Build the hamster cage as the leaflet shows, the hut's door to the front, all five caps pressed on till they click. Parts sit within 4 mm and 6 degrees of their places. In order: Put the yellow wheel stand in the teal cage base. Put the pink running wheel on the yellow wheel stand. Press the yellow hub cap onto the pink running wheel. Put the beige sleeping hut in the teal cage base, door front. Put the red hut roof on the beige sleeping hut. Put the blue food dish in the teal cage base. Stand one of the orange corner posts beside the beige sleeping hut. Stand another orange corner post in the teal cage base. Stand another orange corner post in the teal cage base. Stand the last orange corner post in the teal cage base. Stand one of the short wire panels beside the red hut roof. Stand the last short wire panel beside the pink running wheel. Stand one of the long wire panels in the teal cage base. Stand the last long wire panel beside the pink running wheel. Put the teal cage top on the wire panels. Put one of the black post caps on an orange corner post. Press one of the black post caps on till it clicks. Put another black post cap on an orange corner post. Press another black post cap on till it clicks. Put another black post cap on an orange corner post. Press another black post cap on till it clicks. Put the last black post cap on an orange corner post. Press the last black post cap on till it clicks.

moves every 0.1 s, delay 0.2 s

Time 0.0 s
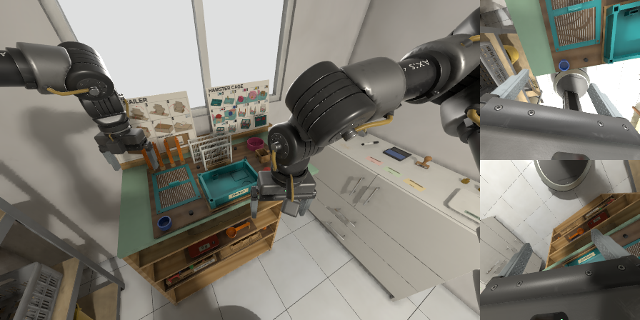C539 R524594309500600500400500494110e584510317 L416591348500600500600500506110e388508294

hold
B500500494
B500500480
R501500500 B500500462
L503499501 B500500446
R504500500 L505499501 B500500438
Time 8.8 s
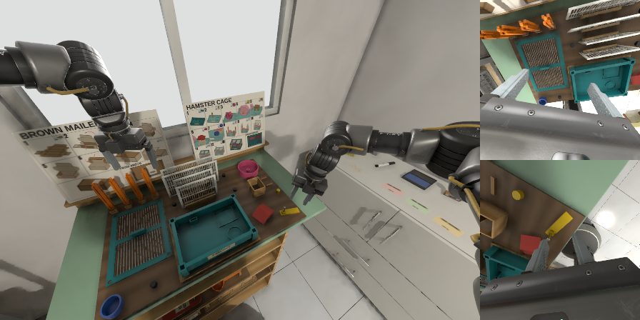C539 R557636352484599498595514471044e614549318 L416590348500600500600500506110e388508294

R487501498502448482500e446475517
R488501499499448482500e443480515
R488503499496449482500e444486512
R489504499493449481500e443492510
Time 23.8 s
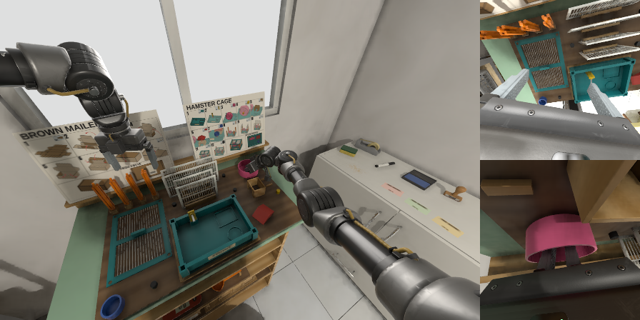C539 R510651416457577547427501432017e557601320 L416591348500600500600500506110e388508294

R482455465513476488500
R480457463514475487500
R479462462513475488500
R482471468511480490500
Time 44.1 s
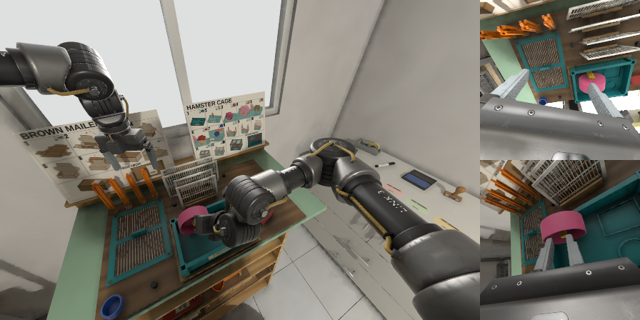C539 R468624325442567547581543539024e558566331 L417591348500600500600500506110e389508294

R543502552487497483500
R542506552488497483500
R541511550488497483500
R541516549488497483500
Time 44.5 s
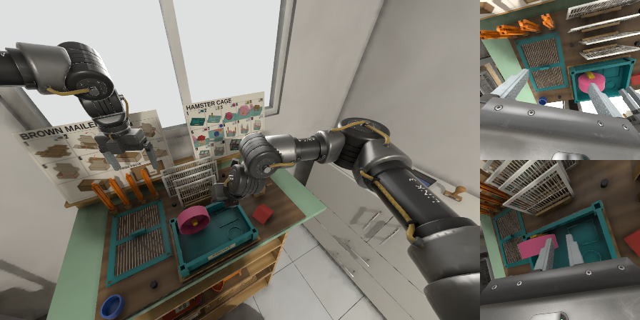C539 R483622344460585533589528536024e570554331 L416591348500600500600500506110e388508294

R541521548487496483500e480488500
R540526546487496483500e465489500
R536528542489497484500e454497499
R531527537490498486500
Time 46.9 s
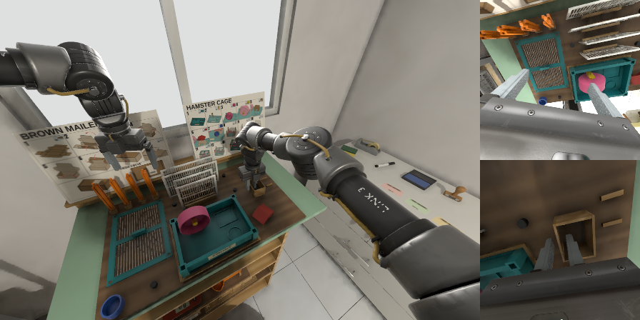C539 R513648379500600500591500541024e543560329 L416591348500600500600500506110e388508294

hold
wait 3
R500491500
R499481498
R494470490
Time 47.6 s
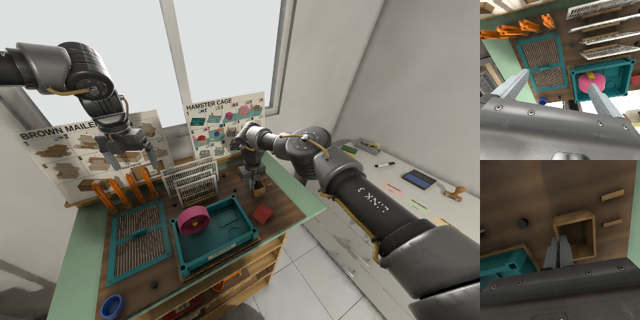C539 R513648379500600500591500541003e543561329 L416591348500600500600500506110e388508294

R488466479500498500500e516466502
R480466467499490500500e516465501
R476470459498480500500e511470499
R476479458498467500500e506479498
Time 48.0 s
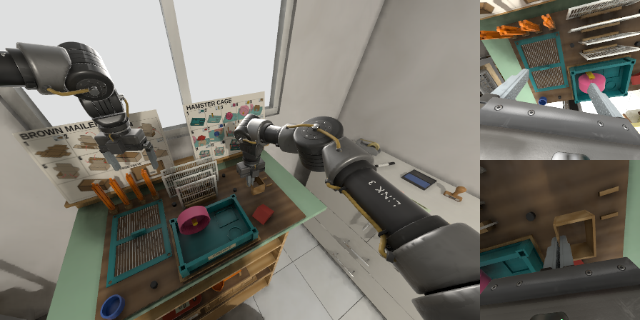C539 R510640376500600501591500542003e547553329 L416591348500600500600500506110e388508294

R478487462497458501500
R480495465497451502500
R481499467497449502500
R481500469498449502500
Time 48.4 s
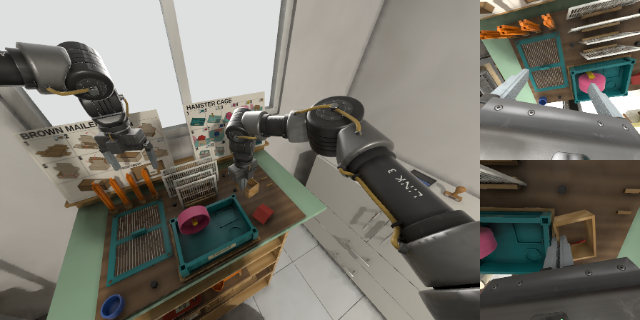C539 R502630361500600499569501572003e550543329 L416591348500600500600500506110e388508294

R481500469498449503500
R482501470498451503500
R484505472498454503500
R487516477499463503500
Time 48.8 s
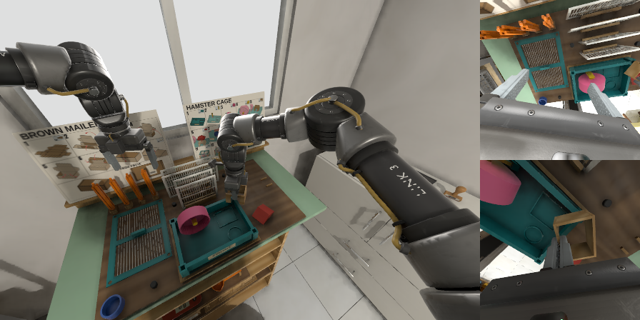C539 R494630349499600496508504600003e548538328 L416591348500600500600500506110e388508294

R491527484499474502500
R495528491499486501500
R498521497
R500511500500499501500
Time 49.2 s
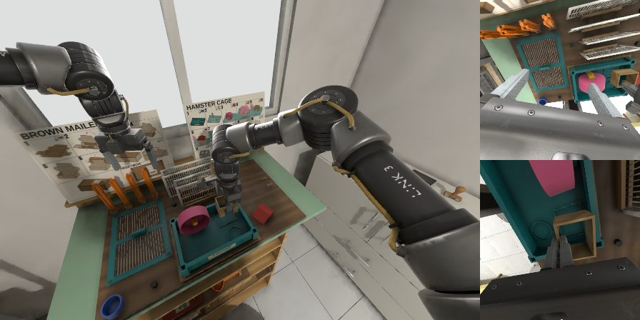C539 R489635340498600493458505590003e544539327 L416591348500600500600500506110e388508294

hold
hold
hold
hold
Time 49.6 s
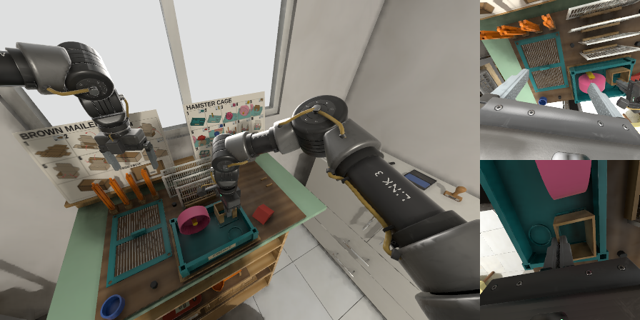C539 R489641339498600493453505588003e543542327 L416591348500600500600500506110e388508294

R500506500
R500511500
R500512499
R500507500
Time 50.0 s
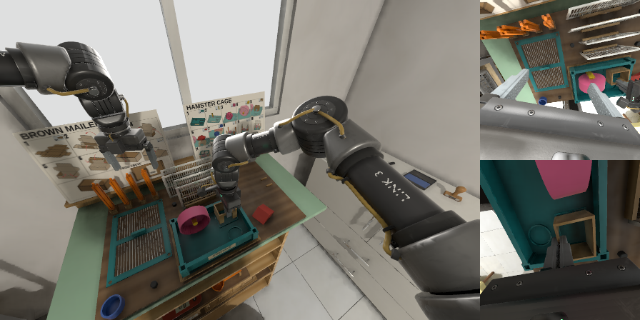C539 R489642339498600493453505588003e543543328 L416591348500600500600500506110e388508294

R501503501
R501501502
R501500503
R501501504501500500500
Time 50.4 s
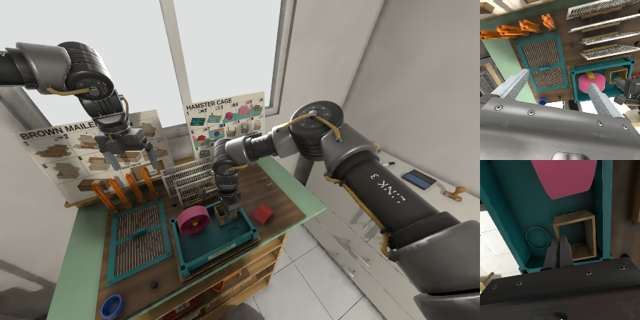C539 R489645339498600493453505588003e542545328 L416591348500600500600500506110e388508294

R501502502502500499500
R500504500504500499500
R500505498506500498500
R500506498506500498500
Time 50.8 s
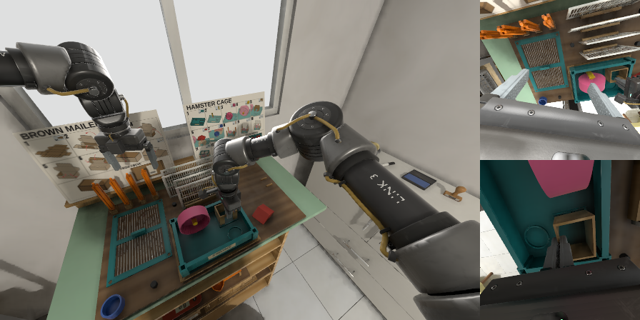C539 R489645340498600494453504588003e542546328 L416591348500600500600500506110e388508294

R500505498
R500503498
hold
hold
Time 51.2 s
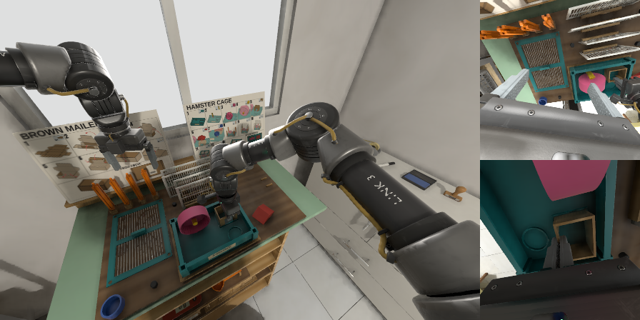C539 R489647339500600500453500588003e540546327 L416591348500600500600500506110e388508294

hold
R500501500500500500517
hold
hold
hold
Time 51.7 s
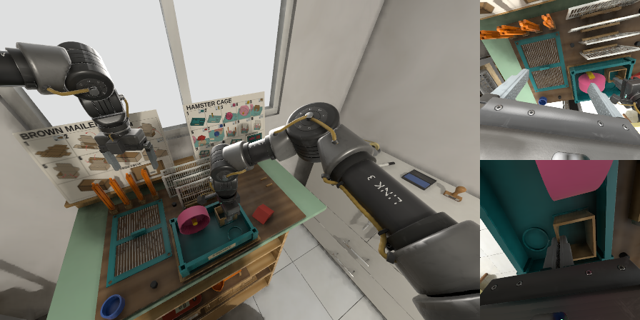C539 R489647339500600500453500588008e541546327 L416591348500600500600500506110e388508294

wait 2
R500491499
R501481500
R507474502500498500500
R516476505500495500500
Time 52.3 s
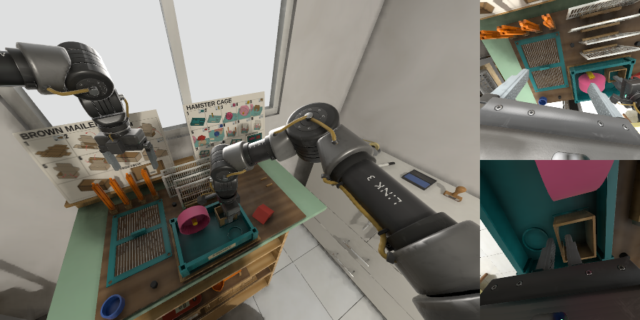C539 R489647339500600500453500588020e541546327 L416591348500600500600500506110e388508294

R530488508500491500500
R542500512500488500500
R553510515499486499500
R557512517499484500540
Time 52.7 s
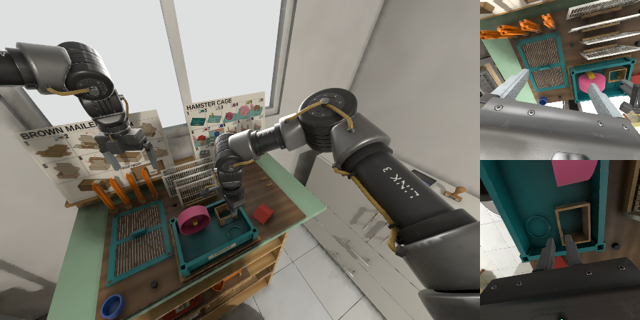C539 R494639341500600501448499585020e547539328 L416591348500600500600500506110e389508294

R555511516500485500540
R546509513500487500540
R533507509500490499540
R521504506500494500530
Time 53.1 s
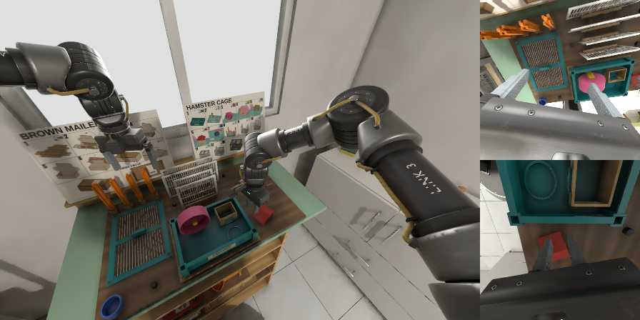C539 R515643347500600500432500573035e563539329 L416591348500600500600500506110e388508294

R510502503500497500500
hold
hold
hold
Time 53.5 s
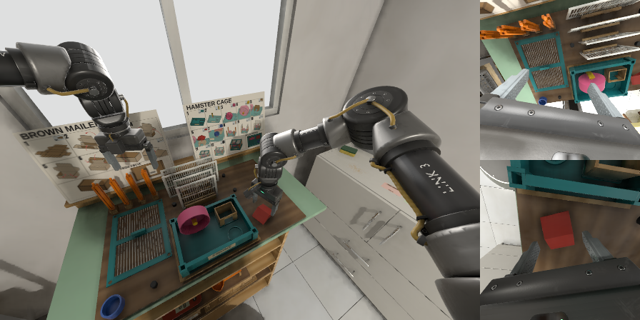C539 R524645350500600500425500566080e571539330 L416591348500600500600500506110e388508294

R500506499
R501513499
R501519499
R501520499
R501518499
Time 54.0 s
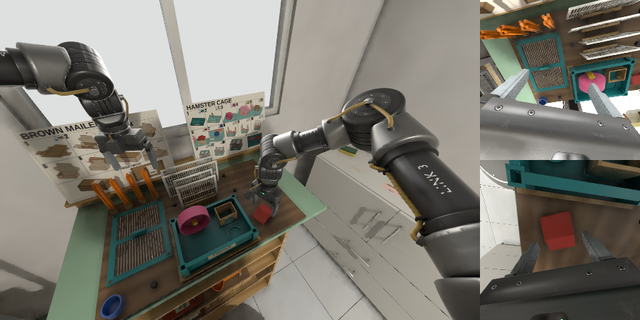C539 R525647349500600500425500566080e570540330 L416591348500600500600500506110e388508294

R501513499
Re496501500
hold
hold
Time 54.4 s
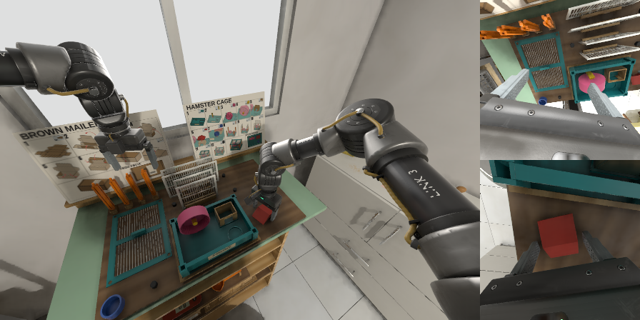C539 R525654349500600500425500566080e570546331 L416591348500600500600500506110e388508294

R500500499500500500460
R500500500500500500460
R500500500500500500460
R500500500500500500460
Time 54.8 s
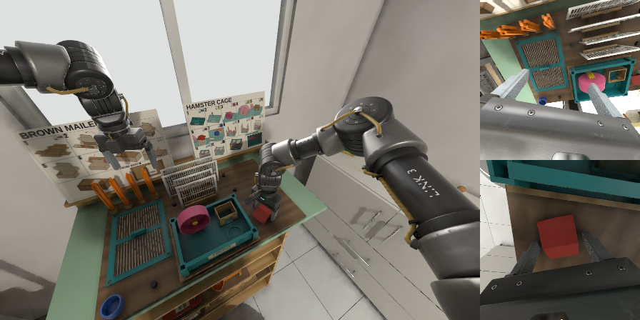C539 R525653349500600500425500566080e569544331 L416590348500600500600500506110e388507294

R500500499500500500490
R500500499500500500490
R500500500500500500490
hold
hold
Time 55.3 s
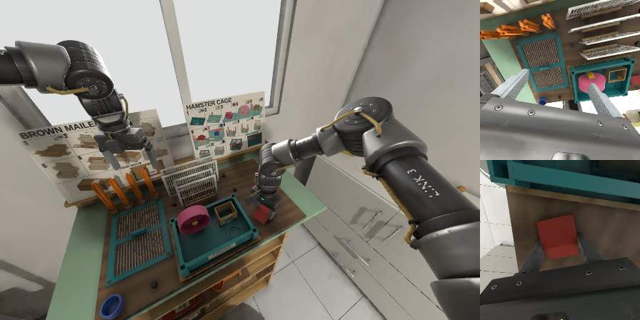C539 R525654349500600500425500566059e569544331 L416590348500600500600500506110e388507294

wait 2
R500490500
R498479500500501500500
R488464499499504500500
R477455497497508500500
R464452495495511501500
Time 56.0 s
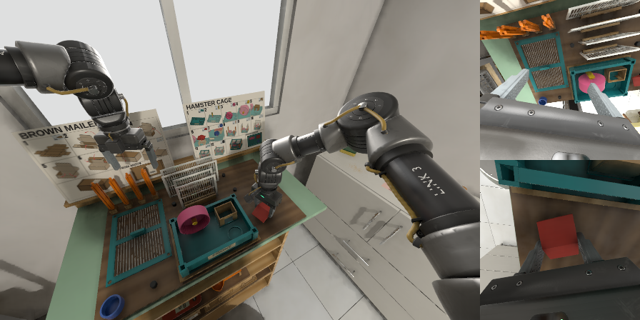C539 R524649349500600500426500567059e569542330 L416590348500600500600500506110e388507294

R454457495494514501500
R445474494494515500500
R439490494495514500500
R442506493495512500500
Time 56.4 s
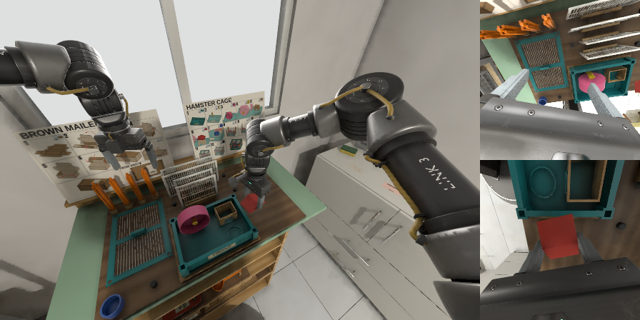C539 R510632348499600494437504578059e562533328 L416590348500600500600500506110e388507294

R450513495496511500500
R465514497497508500500
R478510498499505500500
R491504499
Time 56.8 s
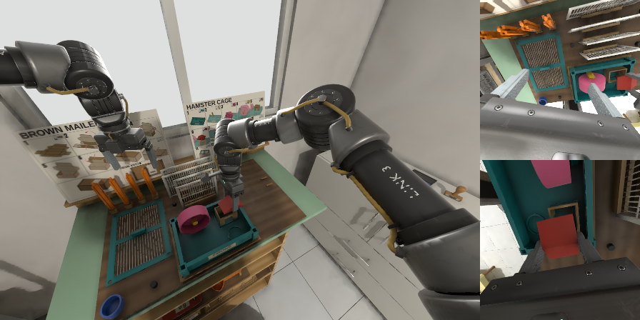C539 R489634345498599487450510586059e543537327 L416590348500600500600500506110e389507294

R497502499
R500500500
hold
hold
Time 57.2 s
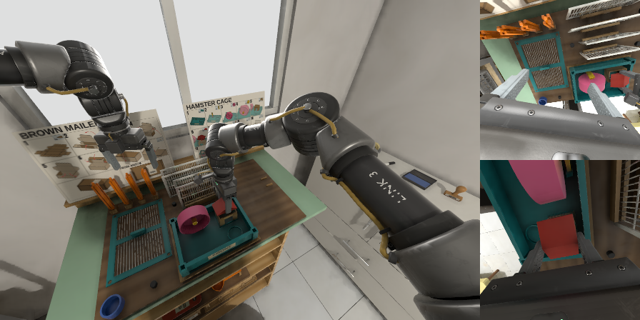C539 R485635345498599487453510588059e537541326 L416590348500600500600500506110e388507294

R501506500
R502511500
R502512500
R501507500
R501503502
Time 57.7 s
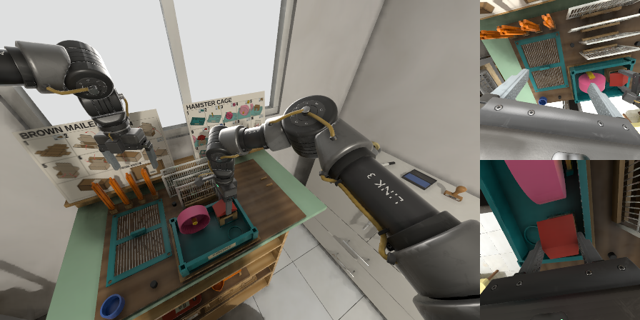C539 R485638345498599487453510588059e537542326 L416590348500600500600500506110e388507294

R501501503
R502500504
R502500504
R501502503503500499500
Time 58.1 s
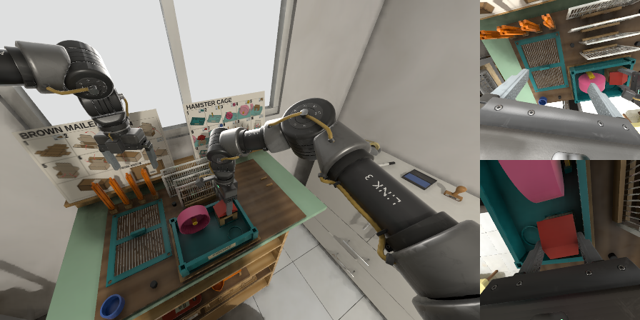C539 R486639346498599487453510588059e537543326 L416590348500600500600500506110e388508294

R500504500507500499500
R499505497510500498500
R500504497510500498500
R500503497
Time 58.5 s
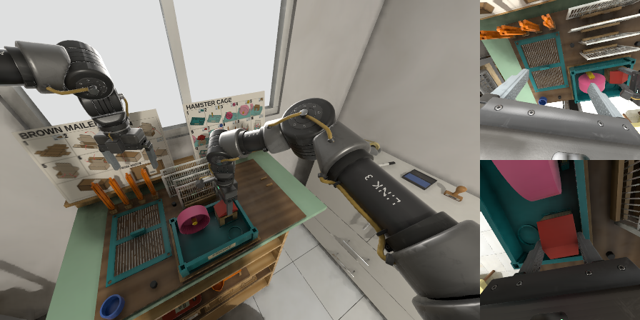C539 R486641346499600493453506588059e537543326 L416590348500600500600500506110e388507294

R500502498
hold
R500501499500500500500
hold
hold
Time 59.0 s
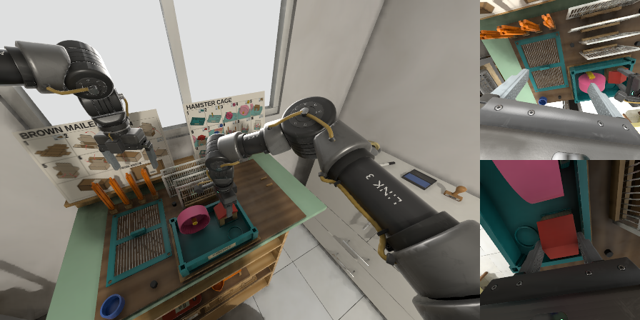C539 R486642345500600500453500588059e537543326 L416590348500600500600500506110e388508294

hold
R500501500500500500514
hold
hold
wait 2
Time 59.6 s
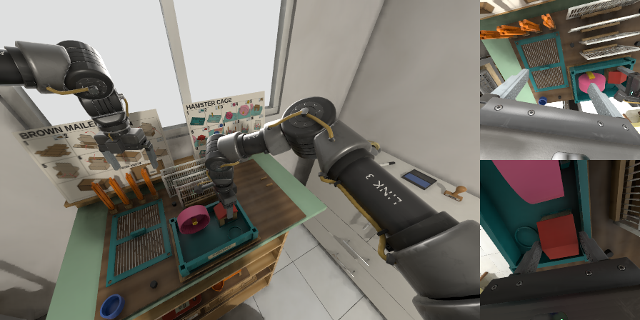C539 R486642345500600500453500588073e537543326 L416590348500600500600500506110e388508294

hold
R500491500 L500500500500500500460
R501480500500501500500 L500500500500500500460
R505468499500505501500 L500500500500500500460
R512462498500511501497 L500499499500500500460
R523464497500522502500 L501499499500500500460
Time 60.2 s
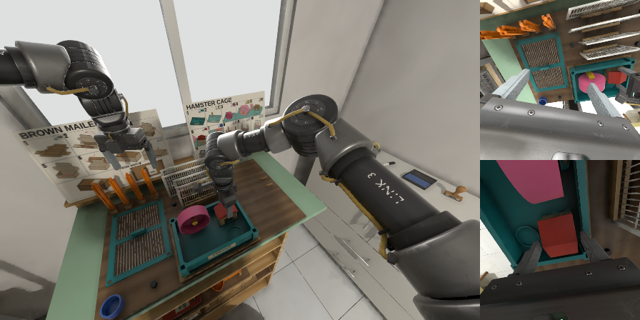C539 R486639345500600500453500588073e537541326 L416590348500600500600500506100e388508294

R533469496499532503500 L501499500500500500460
R539475495498538504500 L501500500500500500461
R542476495497540505500
R543477495497541505500
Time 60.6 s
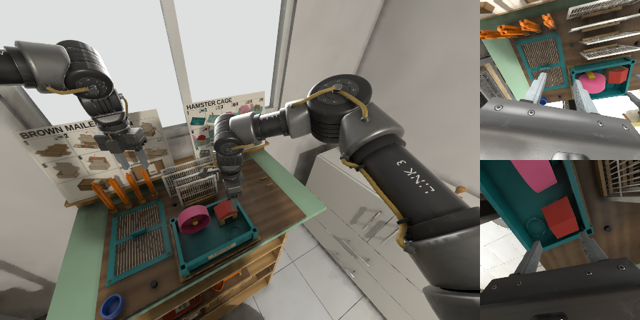C539 R494626344498600500477499597070e550532327 L416590348500600500600500506043e389508294

R544477494496541504500
R544479494495541504500
R545481494495541504500e556495490
R545483495494541504500e556496487
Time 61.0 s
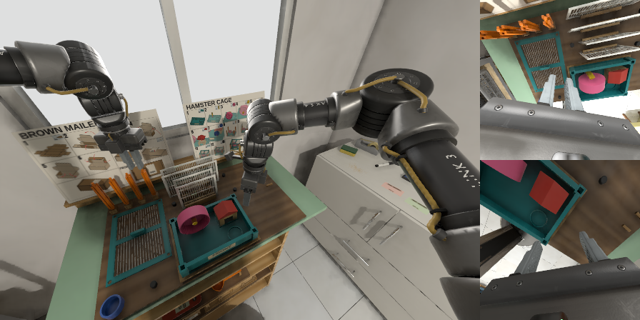C539 R510616342491600500531503595070e573530327 L416590348500600500600500506018e388508294

R546484494494540504500e554491482
R546486494493540504500e552491478
R547486494493540504500e552493475
R547487494492540504500
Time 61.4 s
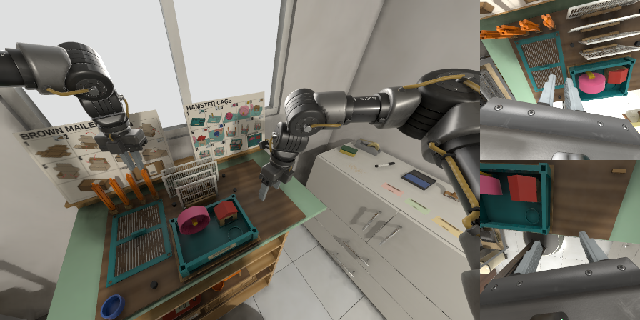C539 R527610341485599499575512565070e594529323 L416591348500600500600500506018e388508294

R547487494491540504500
R547488494490540504500
R547488494490539504500e543503468
R547488494489539503500e539496465
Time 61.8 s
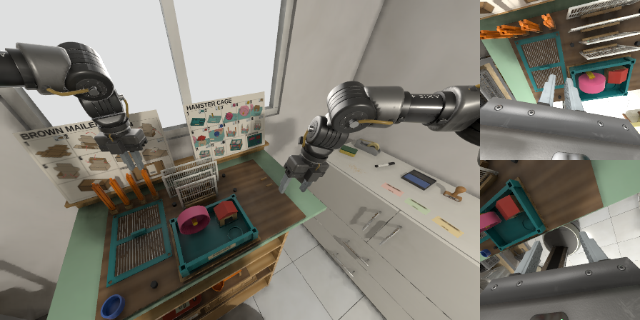C539 R545605339479598499596521517070e614528313 L416591348500600500600500506018e388508294

R546487494489538503500e535496465
R542488495490535503500e530500468
R535490496491529503500e524501473
R525494497493521502500e515499481
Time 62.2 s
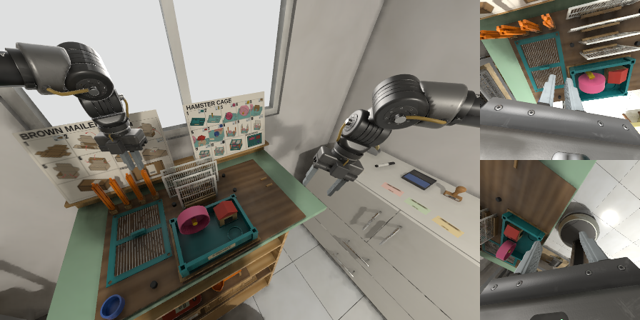C539 R563600336473596498590524463070e630528300 L416591348500600500600500506018e388508294

R516496498496513501500e508496487
R507498499498506500500
hold
hold
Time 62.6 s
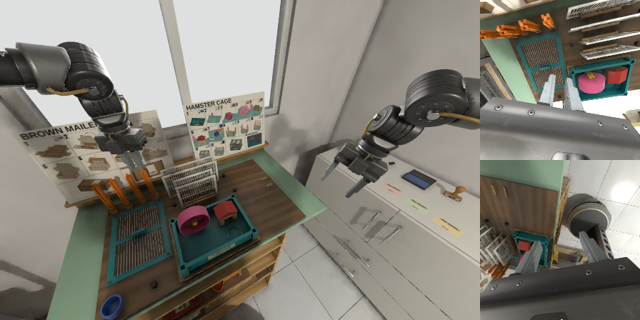C539 R574597335469595498573523435070e637528291 L416591348500600500600500506018e388508294

hold
hold
R500498500 L500498500
R500493500e500494500 L500494500e500493500
R500486500e500486500 L500486500e500486500
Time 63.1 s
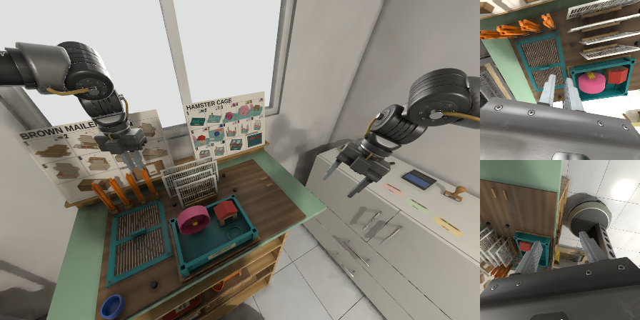C539 R574597335469595498572522434070e638528291 L416591348500600500600500506018e388508294

R500479499e500479500 L500479500e500479500
R500474499e500476500 L500473499e501475499
R500471499e500475500 L500471499e501474499
R500472500e499474500 L500472500e501474499
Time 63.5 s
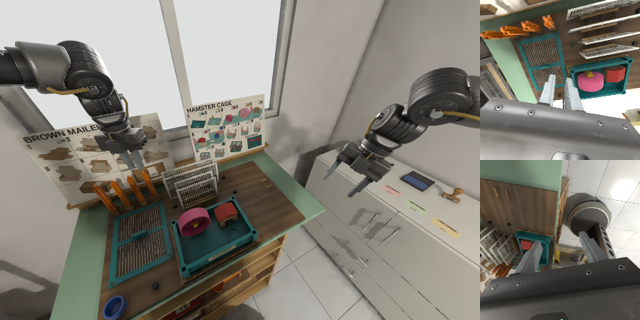C539 R575597335469595498572522434070e638527290 L416590348500600500600500506018e388508294

R500475500e499475500 L500475500e501476500
R500478500e500477500 L500478500e500478500
R500479500e500479500 L500479500e500479500
R500480500e500480501 L500480500e500479501
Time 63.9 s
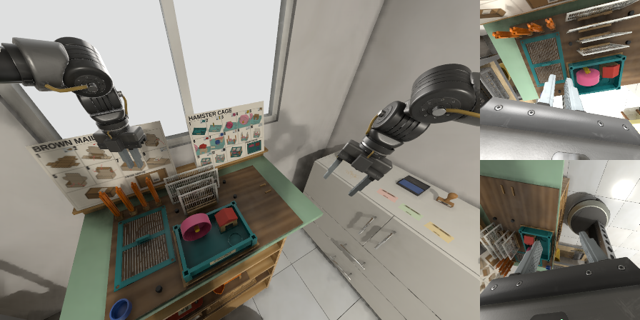C539 R575595335469595498572522434070e638527290 L416589348500600500600500506018e389507294

R500478500e500478501 L500478500e500477500
R500477500e500476500 L500477499e500477500
R500477500e500477500 L500477499e500478500
R500477500e500478500 L500478499e500478500
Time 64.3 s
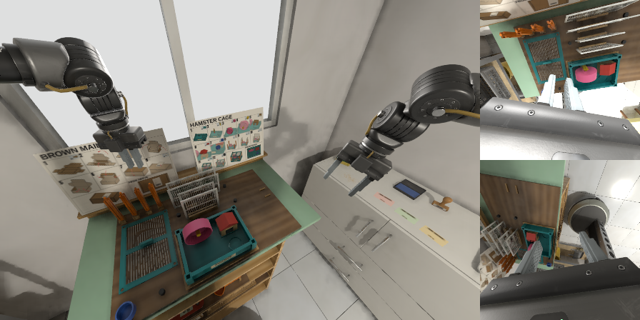C539 R575596335469595498572522434070e638527291 L416589348500600500600500506018e389507294

R500479500e500479501 L500479500e500478501
R500483500e501479501 L500483500e499480502
R500490499e500486501 L500490500e499487502
hold
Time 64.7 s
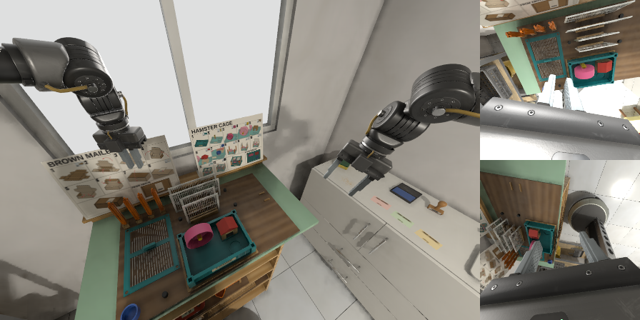C539 R575595335469595498572522434070e638527291 L416589348500600500600500506018e389507294

R500500500
hold
hold
L500499500
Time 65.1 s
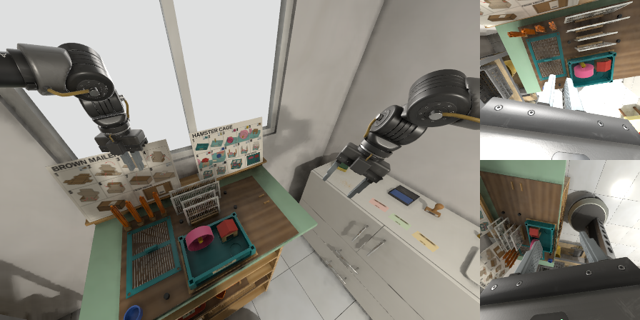C539 R575597335469595498572522434070e638528291 L416591348500600500600500506018e388508294

L500501499
L500507494500501500500
L500516486499503501500
L500529474498506501500
L500540465497508501500
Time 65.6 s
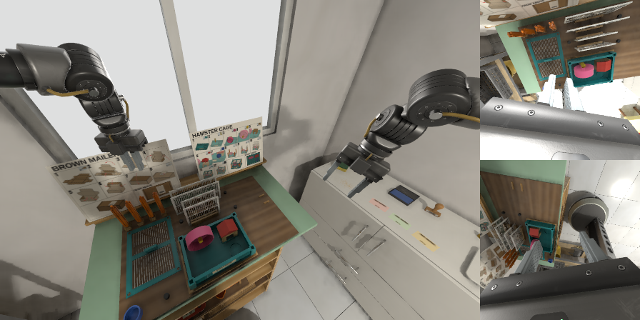C539 R575597335469595498572522434070e638528291 L416592348500600500600500506018e387508294

L499548459497510501500
L500550457497510501500e483522500
L500550456497510501500e482530502
L501549457497510501500e484535504
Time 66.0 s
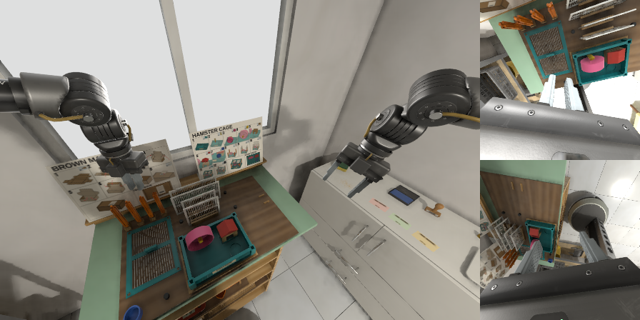C539 R575597335469595498572522434070e638528291 L417606336498600497600502496018e381515293

L500550457497510501500e488537506
L500550457497510501500
L500550456496510501500e490541507
L501550457496510501500e492546508
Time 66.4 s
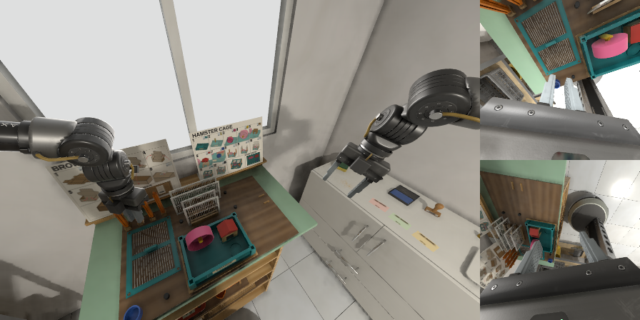C539 R575597335469595498572522434070e638528291 L417625319496600493598503483018e375527295

L501550457496510501500e497546509
L500550457497510501500e501541509
L500550457497510500500e499551504
L500550457497510500500e499554501
